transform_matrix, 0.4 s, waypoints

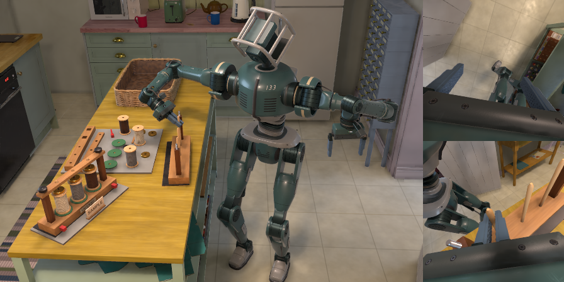R 278 -324 161, 1 85 -52, 100 -1 0, 9. L 288 441 219, 0 1 -100, 48 -87 -1, 110. Base. Camera 1825 693 1179, -75 -41 -52, -47 88 -3
right matrix: 0.004 1.000 0.006 0.278 0.521 -0.007 0.854 -0.324 0.854 0.000 -0.521 0.161; gripper: 0.009
left matrix: 0.875 0.485 0.003 0.288 0.485 -0.875 0.011 0.441 0.008 -0.008 -1.000 0.219; gripper: 0.110
base: 0.000 0.000 0.000

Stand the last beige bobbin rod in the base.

right matrix: 0.004 1.000 0.006 0.278 0.521 -0.007 0.854 -0.324 0.854 -0.001 -0.521 0.151; gripper: 0.000
left matrix: 0.875 0.485 0.003 0.289 0.485 -0.875 0.011 0.441 0.008 -0.008 -1.000 0.219
